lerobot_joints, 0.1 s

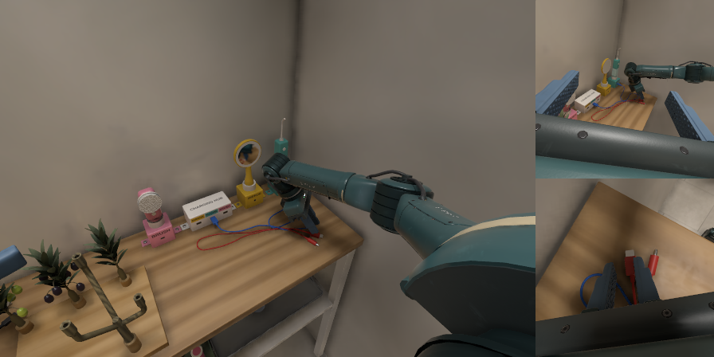R joints 55 40 -64 58 -129 106 151, 467 -432 35, -39 -36 -85, -68 73 0, 23. L joints 18 28 2 137 -96 65 -20, 396 98 392, 43 -90 -7, -90 -43 -4, 110. Torso joints 493. Base. Head -32 37. Camera 103 -47 585, 68 -43 -60, -53 -85 0
{"right_j1.pos": 55.3, "right_j2.pos": 39.5, "right_j3.pos": -64.3, "right_j4.pos": 57.7, "right_j5.pos": -128.6, "right_j6.pos": 106.3, "right_j7.pos": 151.1, "right_grip.pos": 21, "left_j1.pos": 18.0, "left_j2.pos": 27.9, "left_j3.pos": 1.9, "left_j4.pos": 136.6, "left_j5.pos": -95.8, "left_j6.pos": 64.9, "left_j7.pos": -19.8, "left_grip.pos": 100, "t1.pos": 492.7, "forward.pos": 0.0, "left.pos": 0.0, "turn_left.pos": 0.0, "pan.pos": -32.3, "tilt.pos": 36.8}

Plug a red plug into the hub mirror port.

{"right_j1.pos": 54.7, "right_j2.pos": 38.9, "right_j3.pos": -63.4, "right_j4.pos": 56.7, "right_j5.pos": -128.1, "right_j6.pos": 106.8, "right_j7.pos": 154.7, "right_grip.pos": 19, "left_j1.pos": 18.0, "left_j2.pos": 27.9, "left_j3.pos": 1.9, "left_j4.pos": 136.6, "left_j5.pos": -95.8, "left_j6.pos": 64.9, "left_j7.pos": -19.8, "left_grip.pos": 100, "t1.pos": 492.7, "forward.pos": 0.2, "left.pos": 0.0, "turn_left.pos": 0.0, "pan.pos": -32.3, "tilt.pos": 36.8}
